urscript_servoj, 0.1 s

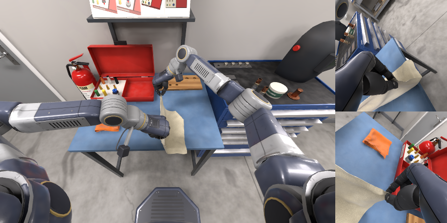R joints 7 77 -66 47 93 -75 -53, 592 36 1009, 0 0 -100, 6 100 0, 0, tips 13 41 124, 16 52 126, 6 45 63, -10 43 56, -22 42 51. L joints 47 90 -97 124 84 -46 -14, 341 31 1003, 17 -1 -98, -1 100 -1, 0, tips 15 -42 126, 16 -54 126, 7 -45 63, -10 -43 56, -22 -42 51. Torso joints 618. Base. Head 0 52. Camera 110 1 1472, 61 0 -79, 0 -100 0
servoj([0.1236, 1.3514, -1.1476, 0.8209, 1.6241, -1.3107, -0.9217]) # right
rq_move(255) # right
set_thumb([0.013, 0.041, 0.124]) # right
set_index([0.016, 0.052, 0.126]) # right
set_middle([0.006, 0.045, 0.063]) # right
set_ring([-0.010, 0.043, 0.056]) # right
set_little([-0.022, 0.042, 0.051]) # right
servoj([0.8118, 1.5634, -1.7010, 2.1690, 1.4620, -0.7942, -0.2405]) # left
rq_move(255) # left
set_thumb([0.015, -0.042, 0.126]) # left
set_index([0.016, -0.054, 0.126]) # left
set_middle([0.007, -0.045, 0.063]) # left
set_ring([-0.010, -0.043, 0.056]) # left
set_little([-0.022, -0.042, 0.051]) # left
set_torso([0.618])
set_base([0.000, 0.000, 0.0000])
set_head([-0.0008, 0.9066])

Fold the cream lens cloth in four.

servoj([0.0918, 1.3343, -1.1501, 0.7997, 1.6107, -1.2830, -0.9237]) # right
rq_move(254) # right
set_thumb([0.016, 0.051, 0.120]) # right
set_index([0.019, 0.040, 0.121]) # right
set_ring([-0.011, 0.042, 0.056]) # right
set_little([-0.021, 0.041, 0.051]) # right
servoj([0.8663, 1.5372, -1.7409, 2.1772, 1.4514, -0.7784, -0.2968]) # left
set_thumb([0.016, -0.057, 0.120]) # left
set_index([0.019, -0.037, 0.120]) # left
